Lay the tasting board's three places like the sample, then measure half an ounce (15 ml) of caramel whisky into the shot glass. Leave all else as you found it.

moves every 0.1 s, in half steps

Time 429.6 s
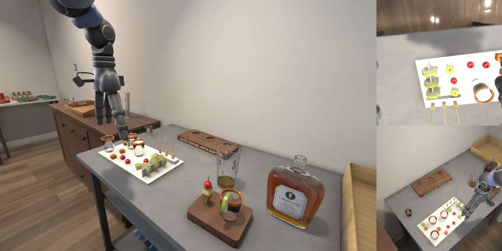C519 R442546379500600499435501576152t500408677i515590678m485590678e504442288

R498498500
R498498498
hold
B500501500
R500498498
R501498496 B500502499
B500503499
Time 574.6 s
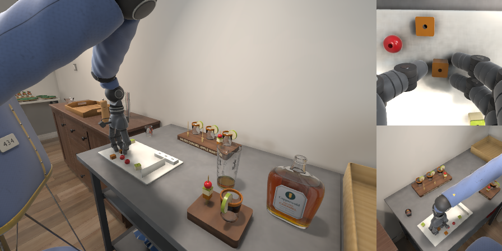C519 R423594434500600500426500568030t500473676i515525678m485525678e471463347

Rt500504500i500496500m500496500
Ri500495500m500495500
Rt500504500i500495500m500495500
Rt500504500i500495500m500495500
Rt500504500i500495500m500495500
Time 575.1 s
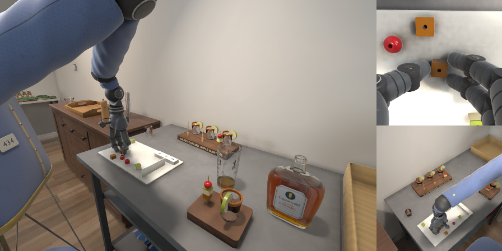C519 R423594434500600500426500568019t500478676i515519678m485519678e471463347

Rt500504500i500495500m500495500
Rt500500501i500499500m500499500
Rt500503499i500498499m500498499
Rt500506498i500496498m500496498
hold
Rt500506498i500496499m500495499
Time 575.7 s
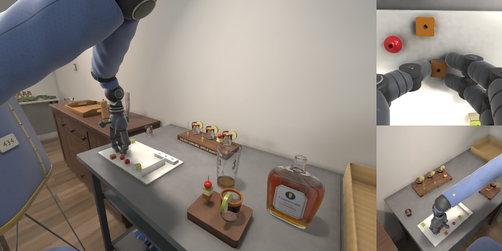C519 R423594434500600500426500568016t500479676i515517678m485517678e471463347

Rt500506498m500496499
hold
hold
R500474502
R507448505
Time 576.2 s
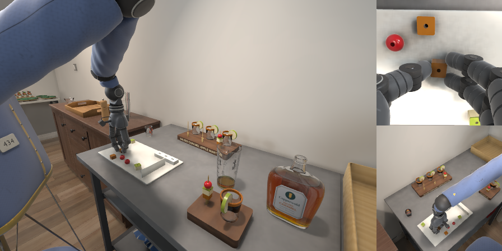C519 R423591434500600500426500568016t500479676i515517678m485517678e470462347

R535440512e488472464
R564450518500502500500e491480466
R585460524e498490471
R597468528e501496480
R601472528e502498488
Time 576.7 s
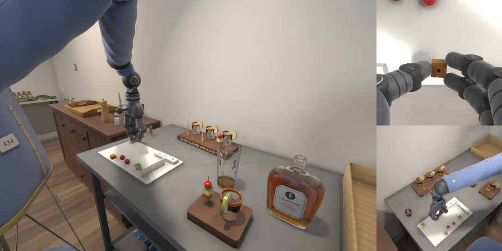C519 R443580439499600500427499568016t500479676i515517678m485517678e468457339

R601472528500502498500e499498496
R601470528e498498502
R601470528e497498508
R601472528e496498515
R601472528498502498500e495498521
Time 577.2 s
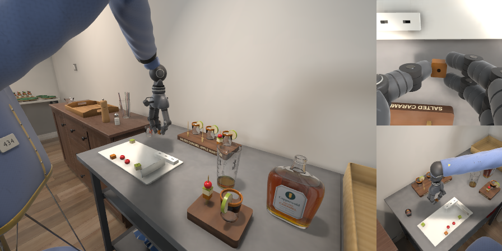C519 R471573446499600500427499569016t500479676i515517678m485517678e468456339

R601472528e496500528
R601472528e495500532
R599472528e494502538
R601472528501502496500e493504543
R601472530e492506551
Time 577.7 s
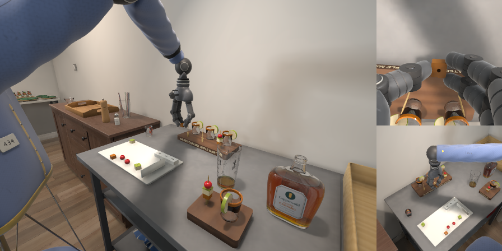C519 R498566453499600499428499570016t500479676i515517678m485517678e466456348

R599472530500502498500e491510557
R599472528e490514565
R593474525e489516567
R570480521
R544486515
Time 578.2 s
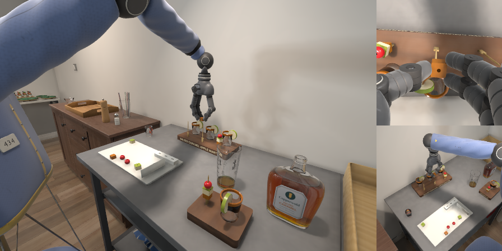C519 R521560459498600500429499570016t500479676i515517678m485517678e463458363

R521492507
hold
hold
hold
R490510498500498498500
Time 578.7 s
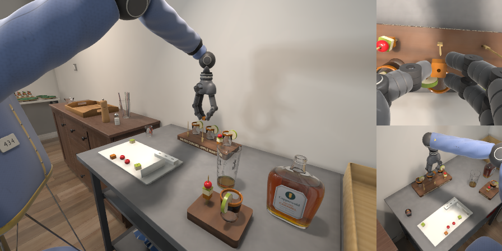C519 R523560460500600500429500570016t500479676i515517678m485517678e463459365

R485522496500494498500
R486528496
R492524499
R496526501
R498528502
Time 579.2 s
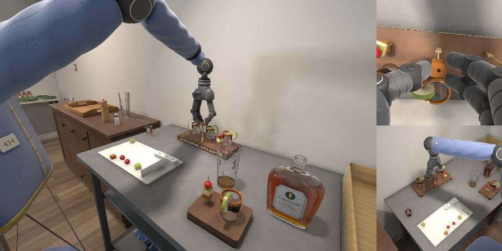C519 R521567459500600500427500568016t500479676i515517678m485517678e465461363

R498538500
R498550500
R498558500e519532505
R498554502
R496540499
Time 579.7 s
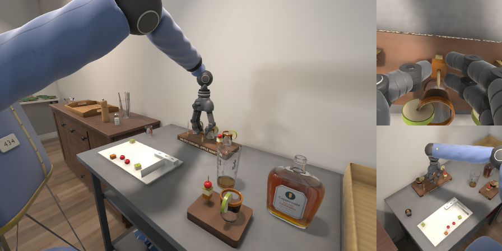C519 R521581459500600499427500568016t500479676i515517678m485517678e470467362

R496528499t500504499m500497499
R498512500t500501500i500499500m500499500
R498502502t500499500i500501500m500501500
Rt500498500i500502500m500502500
Rt500497500i500504500m500504500
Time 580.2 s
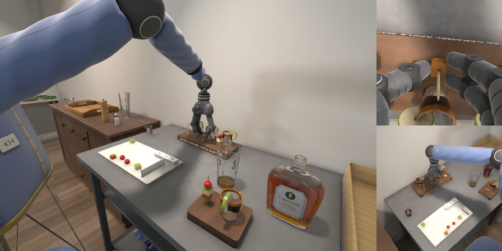C519 R521584459500600500427500568019t500477677i515519678m485519678e471470362

Rt500496500i500505500m500505500
Ri500505500m500505500
Rt500499500
hold
hold
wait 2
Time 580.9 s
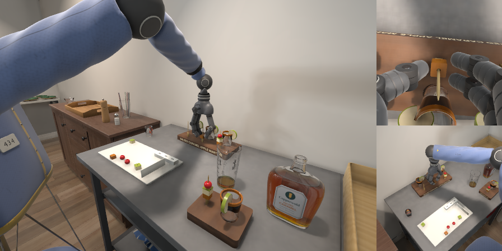C519 R521584459500600500427500568027t500474677i515524678m485524678e471470362

R496472501
R496444501
R498426502
R494426497t500497500i500502500m500502500
R480436485
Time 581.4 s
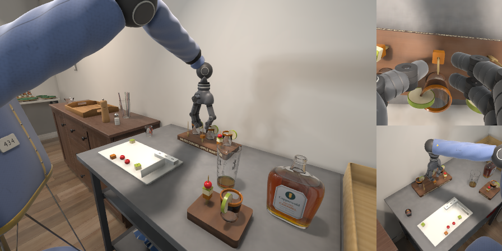C519 R521569458500600500427500568030t500473677i515525678m485525678e467463361

R462450470500504500500t500498500e489466468
R439480452500506500500e500472439
R421506437500508500500
R414520430500508502500
R414520430500508502500
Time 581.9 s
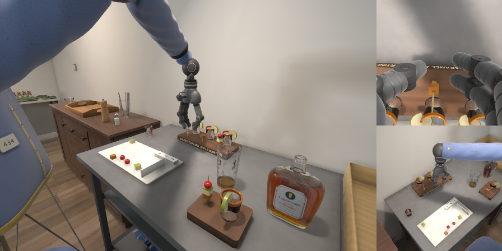C519 R503568443501600500431500573032t500472677i515526678m485526678e468457342

R414520432498508502500e511500421
R412520431498508502500e508500426
R412520431500508502500e508504426
R414520432500508502500e508508426
R414522430500508502500e507510430
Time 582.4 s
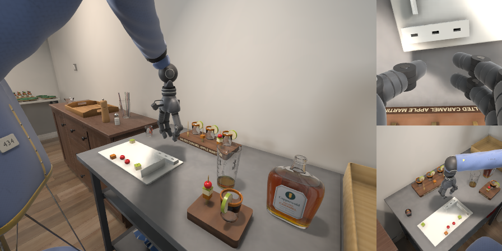C519 R481574425501600500437501577032t500472677i515526678m485526678e469456321

R412520429499508504500e505512432
R414520430499508504500e502510436
R414520430498508502500
R414520432500506502500
R417520436500506502500
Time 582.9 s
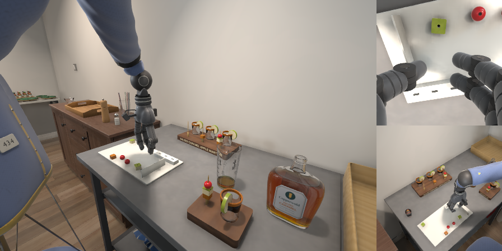C519 R458579406501600501442500581032t500472677i515526678m485526678e469458304

R435516449500506502500e498508461
R455510466497504504500
R476504484
hold
hold
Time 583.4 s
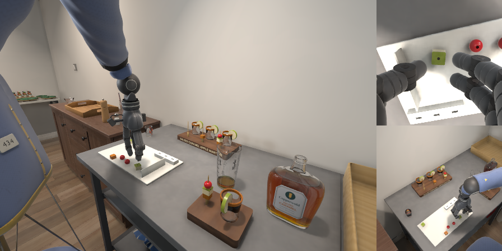C519 R451581400500600500444500583032t500472677i515526678m485526678e469459299

R498498502500500500500
hold
R498502502
R500522500
R500542500500502500500
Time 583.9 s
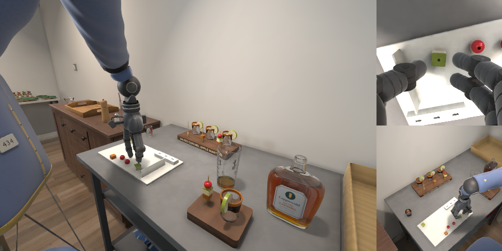C519 R451585400500600500444500583032t500472677i515526678m485526678e470460299

R500546500
R500538502e517522509
R498530502
R496520501
R498510502
